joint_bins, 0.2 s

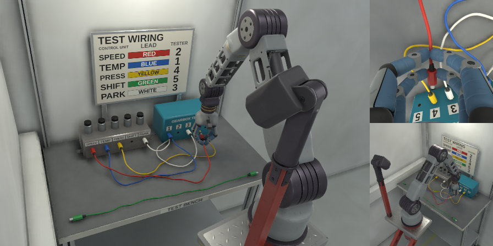R joints 11 37 113 0 32 -74, 702 -93 94, -3 1 -100, 46 89 -1, 0, tips 19 -8 144, 18 5 143, -18 14 145, -18 -12 145. Torso joints 535. Base. Camera -125 626 905, 67 -49 -56, -53 -84 10

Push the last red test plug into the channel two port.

118 139 108 128 138 102 0 128 128 128 128 128 128 128 128 128 128 128 128 128 128 128 128
